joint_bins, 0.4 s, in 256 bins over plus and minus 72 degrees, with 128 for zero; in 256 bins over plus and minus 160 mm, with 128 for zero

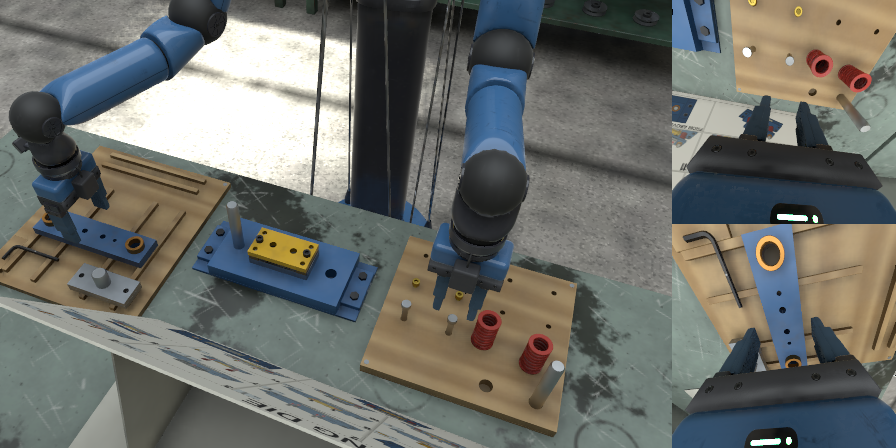R joints 26 25 68 0 -93 -107, 533 -433 60, -1 0 -100, -99 14 1, 73. L joints -1 29 76 1 -101 -7, 620 205 143, 7 -2 -100, 14 99 -1, 37. Torso joints 825. Base. Camera 1111 138 842, -64 -14 -75, -22 98 1

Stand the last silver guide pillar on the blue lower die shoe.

128 128 128 128 128 128 197 144 139 109 130 138 113 101 128 128 128 128
